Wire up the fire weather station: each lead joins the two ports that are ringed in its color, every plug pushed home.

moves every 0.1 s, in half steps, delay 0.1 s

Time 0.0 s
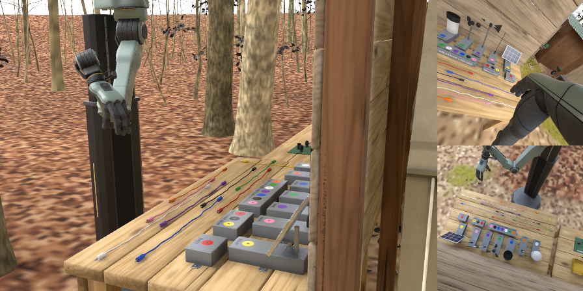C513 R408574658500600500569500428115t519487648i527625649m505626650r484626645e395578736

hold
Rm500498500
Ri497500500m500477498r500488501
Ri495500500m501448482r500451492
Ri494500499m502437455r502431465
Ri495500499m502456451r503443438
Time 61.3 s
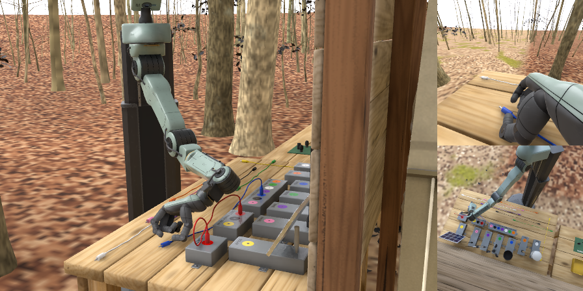C513 R457651587469582452411492546017t522531629i523581630m508552590r486548579e464594678

R497514496t500502500i500499500
R498508498t500505500i500496500
R500504500
Ri501496501
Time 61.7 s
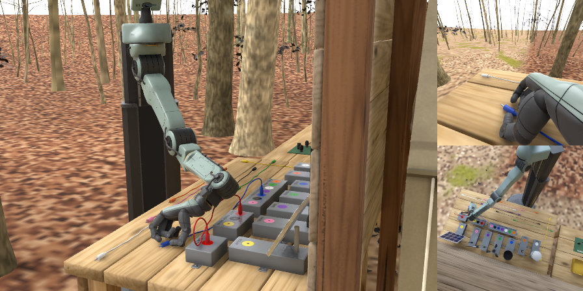C513 R456654586468582452411492545014t522533629i523580630m508552590r486548579e464593677

Ri501496500
Rt500501500i501495500
Rt500502500i500495500
Rt500503500i500495500
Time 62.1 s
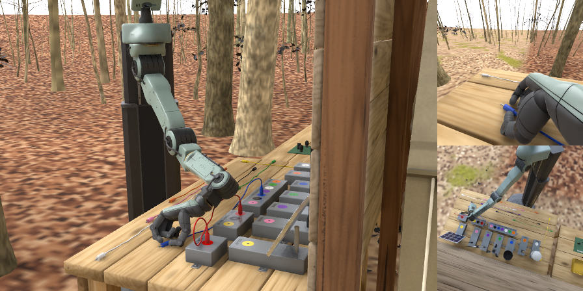C513 R456654586469582452411492545008t522536629i524574630m508552590r486548579e464593677

Rt500503500i500495500
Rt500503500i501495500
Rt500503500i501495500
Rt500500499i500499499
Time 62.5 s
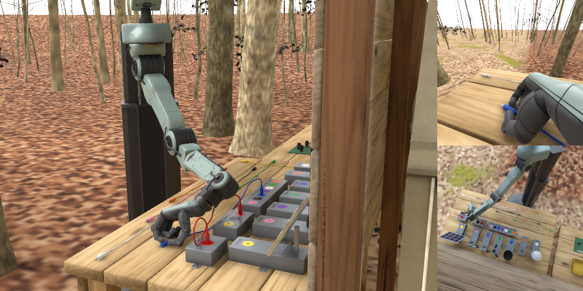C513 R456654586469582452411492545002t522539629i524569631m508552590r486548579e464593677

Rt500503497i500497497m500500497r500500498
R500494498t501506497i501494496m500499496r500500496
R500486498t501507497m500500496
R500474500t501507498i501493497m500500496r500500497
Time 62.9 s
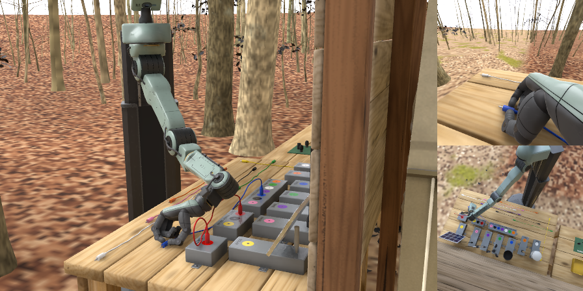C513 R456654586469582452411492545001t522540628i525567630m508553588r486548578e464593677

R498468502t501504499i501496499m500500496r500500497
R498478502m500500496r500500497
Ri501496498m500500496r500501497
Rm500500496r500501497
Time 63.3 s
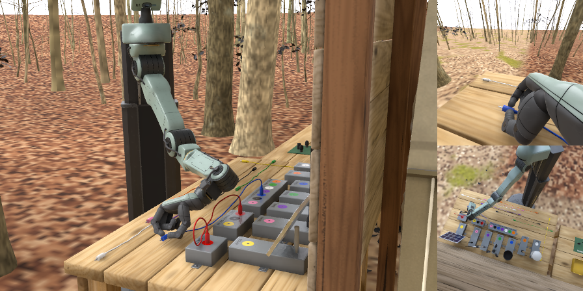C513 R456648586469582452411493545001t523540628i525567631m508552582r486549573e464595678

hold
Rm500501497r500501497
R502488500502494498500
R502472500507484495500
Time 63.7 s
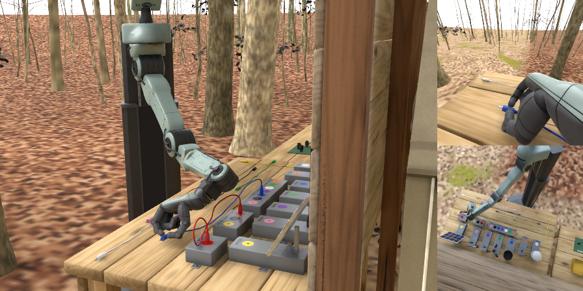C513 R456648586469582452411492545001t523540628i525567631m508553578r486550570e464595678

R501464504511476492500m500501499r500501499
R499466506513470492500t500505498
R501468506515466492500t501506498i501494497
R505464507515460490500t500504499i500496498
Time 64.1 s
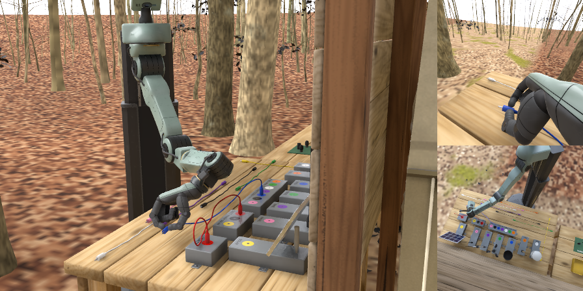C513 R457642586481587454404495529001t522540628i525567631m508554576r486551568e460602684

R510460511517454489500
R513458516517448489500t501504498i501496497
R517454520517446489500t501505498i501495497
R521454521515444492500t501506497i501494496
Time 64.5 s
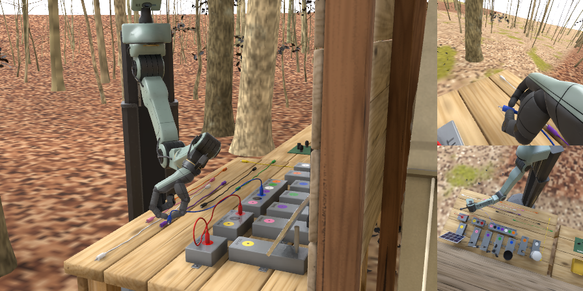C513 R460633589504593463400502495001t522540629i525567631m508554576r486551568e454609690

R524458523513444494500t501507497i501493496
R526460524511442494500t501508497i501492496
R528462526509442495500t502509496i502491495
R533462527508442497500
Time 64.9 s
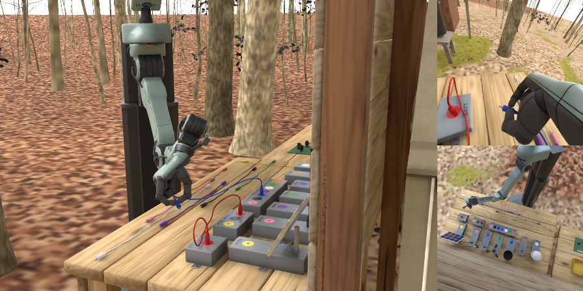C513 R466624595522595478412510454001t522540629i525567631m508554576r486551568e450612693

R533466527506442499500t501509496
R535468529504442499500
R535470531502442498500
R537470531500442500500
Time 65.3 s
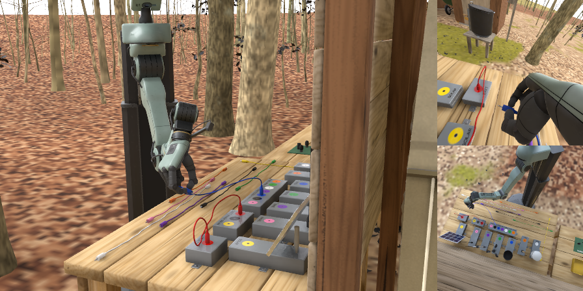C513 R474616602529595494441513421001t523540629i525567631m508554576r486551568e448613694

R537472533498442500500
R539474532496442501500
R540476534492442503500
R540476534490442504500
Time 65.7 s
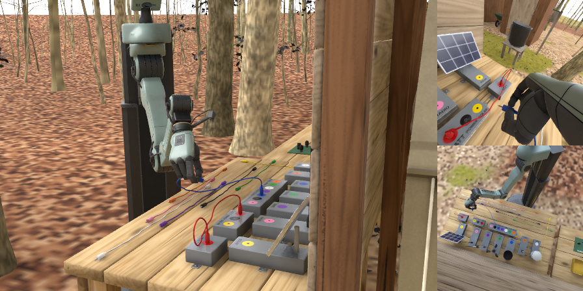C513 R482610609528596505481511402001t523540629i525567631m508554576r486551568e447613694

R542478536490442504500
R542478536488444504500
R542480538486444504500
R542482538486444504500
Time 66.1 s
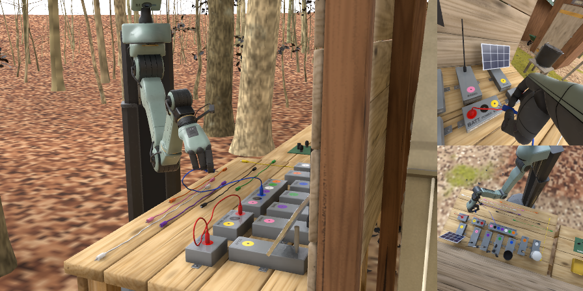C513 R491604617521597508524503403001t523540629i525567631m508554576r486551568e448613694

R543482540484444504500
R545484540483444505500
R545486540482446503500
R543488540482446503500
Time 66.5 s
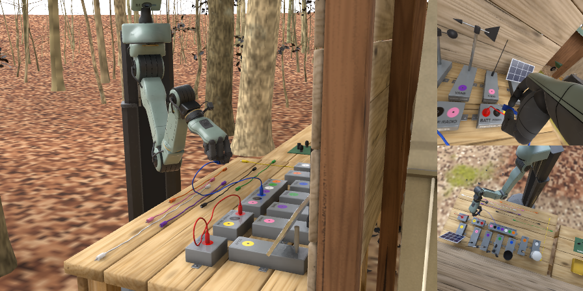C513 R501601626514599503563493423001t523540629i525567631m508554576r486551568e449613694

R543488542480446503500
R543490542480446503500
R543492542480446503500
R543492542480446501500
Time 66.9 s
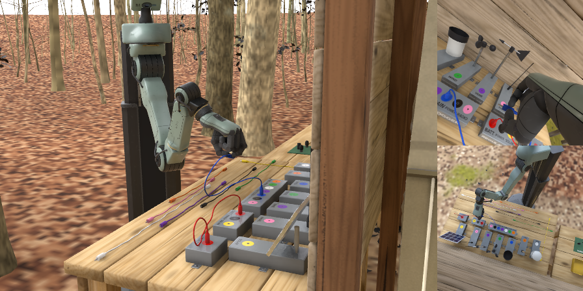C513 R510598634511599492589486457001t523540629i525567631m508554576r486551568e452613695

R541494542480446499500
R541496542480446499500
R541496540479446497500
R541496540479446495500
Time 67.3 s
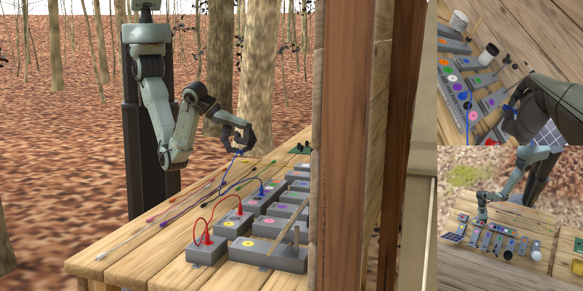C513 R519597642515597483598484493001t523540629i525567631m508554576r486551568e455612696

R539498541481446495500
R539502541481446493500
R539502541480446491500
R539504541482446489500
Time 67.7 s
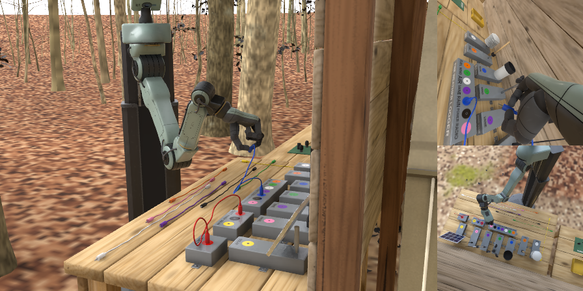C513 R530596652529592475589484542001t523540629i525567631m508554576r486551568e459611696

R538504539482446487500
R538506537481448485500
R538508537483448484500
R538510537483448482500
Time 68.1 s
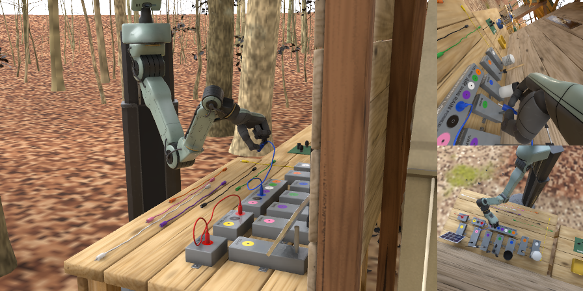C513 R539597660547585477563486576001t523540629i525567631m508554576r486551568e462611697

R538512537485448480500
R538514537486448478500
R538514535486448476500
R538516535486450474500
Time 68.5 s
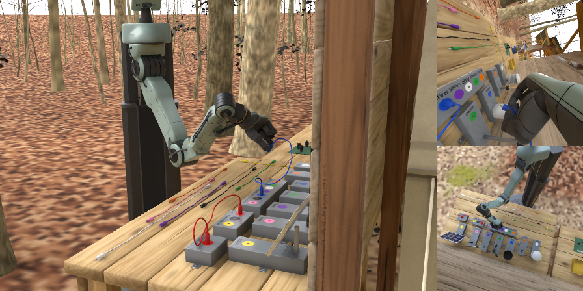C513 R549599669566574489526490596001t523540629i525567631m508554576r486551568e466609697

R540520534488450474500
R547524539492454475500
R551528545492462477500
R556534550494474485500t500508496i501493495
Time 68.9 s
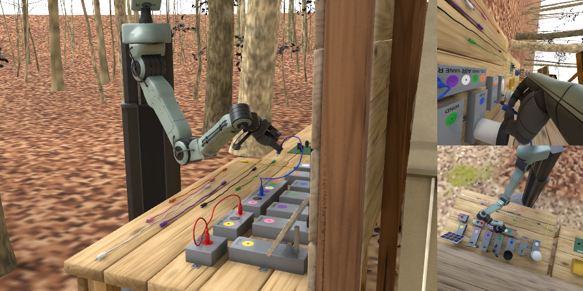C513 R559603678579560511488498599001t523540629i525567631m508554576r486551568e471607698

R561540555497488492500t501507497i501494496
R562548557500496498500t500508496i501493496
R560558558t501509496i502492496
R554568550i502491495
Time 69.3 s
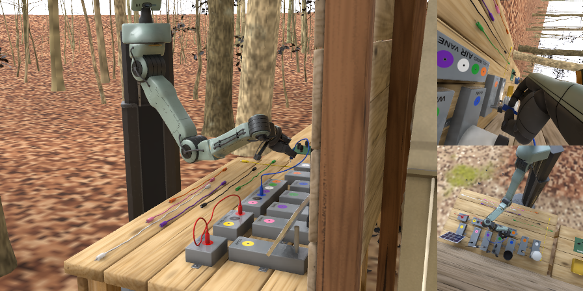C513 R573611690582554520475502597001t523540629i525567631m508554576r486551568e477606703

R547578543
R533576529
R517566516
R505544507
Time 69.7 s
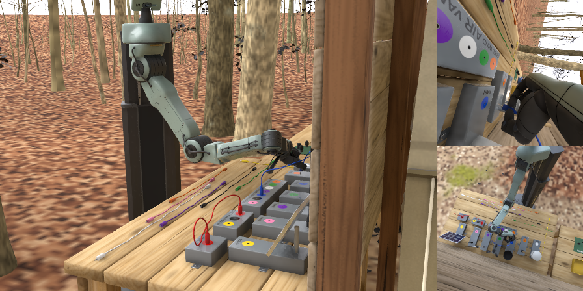C513 R583627699582554521474502597001t523541629i526567631m508554576r486551568e480608709

R500518502
Rt501508497i501493496
Rt500505498i500495497r500501499
Rt500504498i500496498
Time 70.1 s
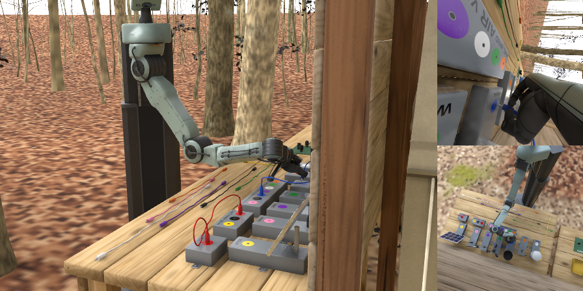C513 R584633700582554520475502597001t523541629i526567631m508554576r486551568e479609710

hold
R500500500500500498500
R504504499502500490500r500500501
R508508501503502481500
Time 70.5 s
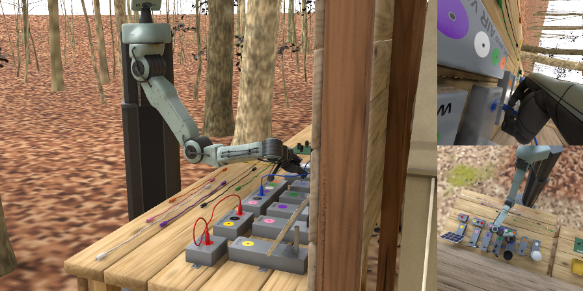C513 R584633700582554520475502597001t523541629i525567631m508554576r486552567e479609710

R506508501504502485500
R502506500
R500506500
R500508500
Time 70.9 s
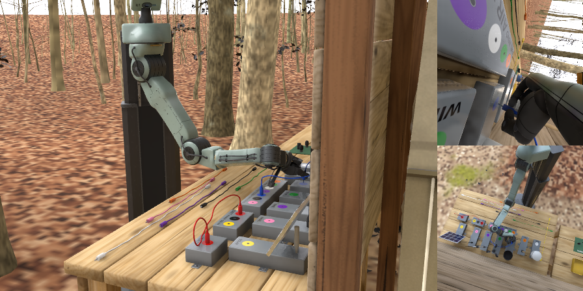C513 R586634700587545520476502597001t523541629i525567631m508554576r486552568e477610710

R500510500
R500508500
R500506500
hold
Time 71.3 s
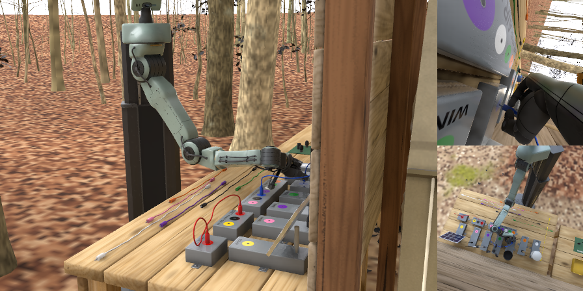C513 R586636700587545520476502597001t523541629i525567631m508554576r486552568e477610710

Rt501505498i501495497
Rt501504498
Rt501506497i501494496m500500501r500499500
R500502500504500512500t502512494i502489493m500499502r500499501
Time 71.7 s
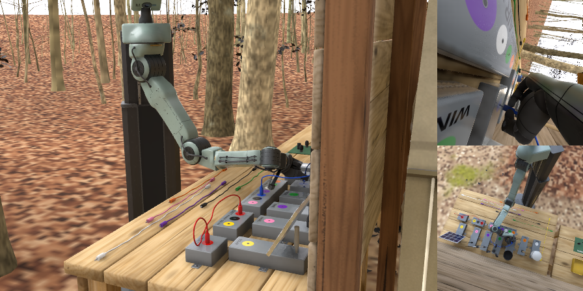C513 R586637700587545520476502597001t523540629i525567631m508554576r486552568e477610710

R500502500510500523500t503519490i504483489
R500502500513500528500t503522488i504481487m501500500
R500504500513500528500t503518491i504484490m500501498r500501499
R500506502513500528500t504519490i504482489
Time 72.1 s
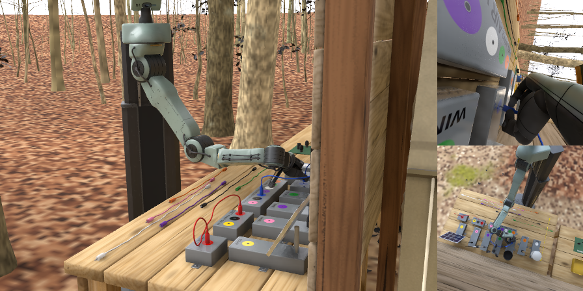C513 R586637700580555523477493597001t522541629i525567631m508553577r486551569e481607708

R500506502513500528500t504522488i504480487
R498508500507500519500t505524486i505478484
R498510502503500508500t505525485i505477482
R496512503
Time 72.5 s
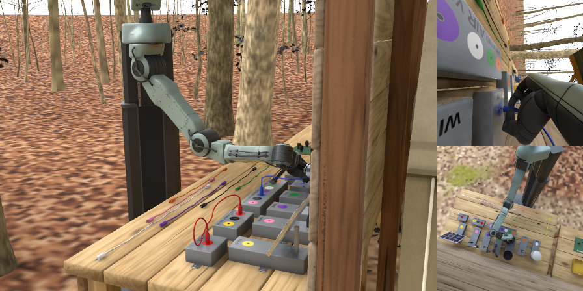C513 R585638700569567528479482596000t521541628i525567632m508554575r486552568e486601705

R496516503
R498522502
R498524502
R498528502t505526485i505475482
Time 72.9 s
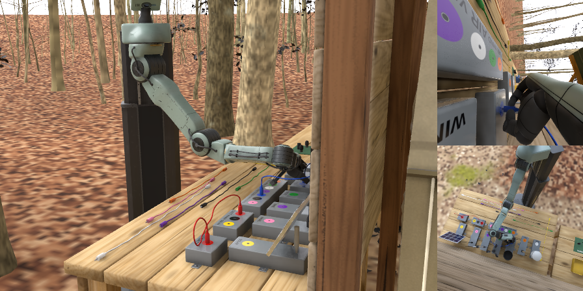C513 R585639700569566528479481596000t520542628i525567632m508554575r486552568e487600704

R498530502
R500522502
hold
hold
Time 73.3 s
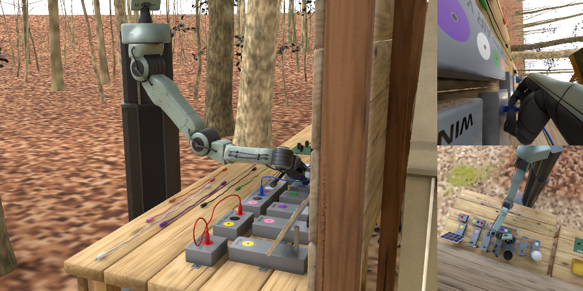C513 R585641700569566528479481596000t519542628i525568632m508554575r486552568e487600704

hold
R498512500
R498504498500500500500t506521488i504479485m500499502r500499501
R498502498500500498500t505508495i502493493m500499507r500498505
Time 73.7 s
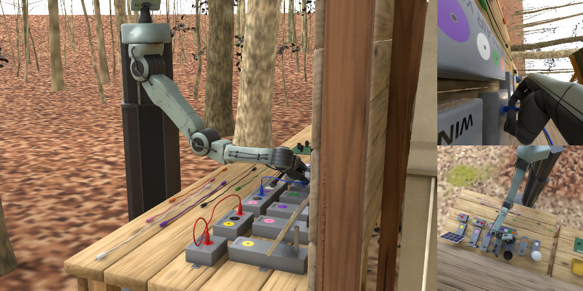C513 R585641700569567528479481596000t519542628i525567632m508554575r486552568e487600704

R496500499t504504500i500499498m500499512r500497510
R485496496495500493500t503498501i499505499m500501509r500499508
R475488494490500487500t503494501i498509500m500500507r500499508
R460478492487500482500t502489500i498513499m500500502
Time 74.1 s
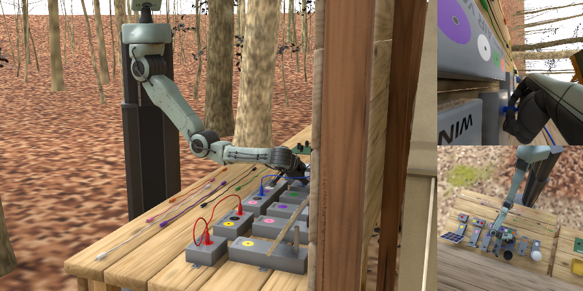C513 R584640699571565527478484596000t522542629i525570631m508553586r486549576e485603705

R448468490484498478500t500489501i498511500m500499501r500499502
R433460484487498480500t499490501i499509500m500499501
R430450482492498487500t499490500i499509500
R451434487495498495500t497490505i498509506
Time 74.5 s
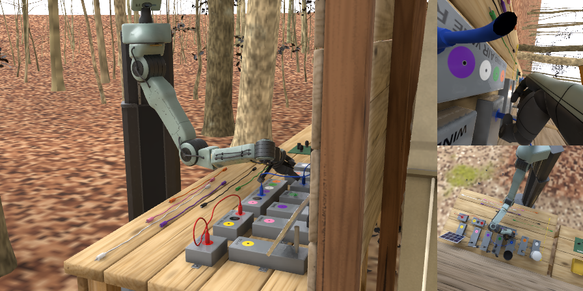C513 R575634697578559521477496597018t523530629i523583630m508553589r486548580e473612710

R477420493t496490511i498507509
R486414498500500498500t496490514i498509514
R484412500502502498500t499494510
R475414506501508496500t499498504
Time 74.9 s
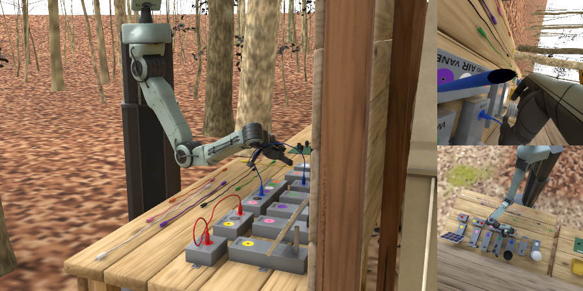C513 R565617695581556519476501597040t518515641i520596642m508552590r486548580e470613708

R465422511499514492500t500501501
R451456522498518490500t497501499
R432488529495520491500
R439540536496518490500t498498500
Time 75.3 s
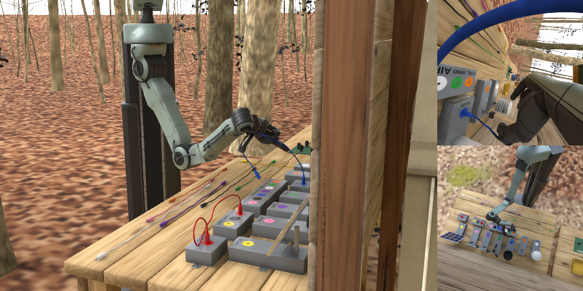C513 R559602698585551513485500599041t520515645i519599646m508552590r486548580e466616710

R464568530498516490500
R485568519499510494500t501498501
R491552509
R494528503500502500500
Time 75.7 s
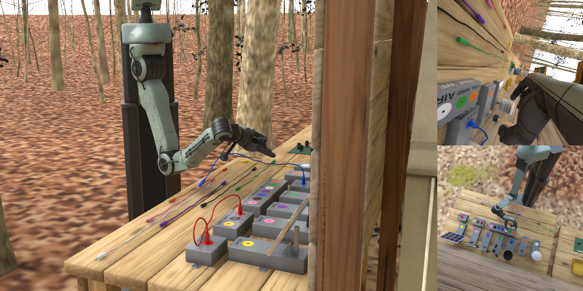C513 R550613704589545502497502600043t518513645i519599646m508552590r486548580e450626725

hold
R500502502
hold
R500500500
